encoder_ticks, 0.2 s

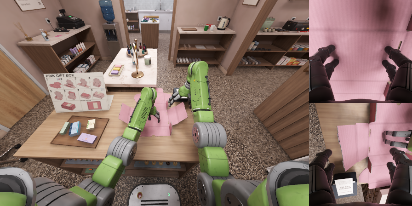R joints 3 15 80 23 116 165 17, 574 -182 156, 0 17 -99, -1 99 17, 126, tips 18 -70 147, 18 72 147, -18 72 147, -18 -72 147. L joints -20 10 59 39 128 137 59, 551 23 17, 1 0 -100, 0 100 0, 107, tips 18 60 147, 18 -63 146, -18 -60 147, -18 62 147. Torso joints 615. Base. Camera 110 -2 662, 69 -1 -73, -2 -100 0
2083,2221,2960,2310,3367,3924,2237,126,18,-70,147,18,72,147,-18,72,147,-18,-72,147,1815,2160,2720,2491,3505,3605,2717,107,18,60,147,18,-63,146,-18,-60,147,-18,62,147,615,0,0,2048

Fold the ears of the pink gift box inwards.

2064,2192,2967,2339,3373,3906,2267,105,18,-59,147,18,60,147,-18,60,147,-18,-60,147,1810,2169,2699,2482,3501,3592,2729,92,18,60,147,18,-57,147,-18,-62,147,-18,61,147,615,0,0,2048
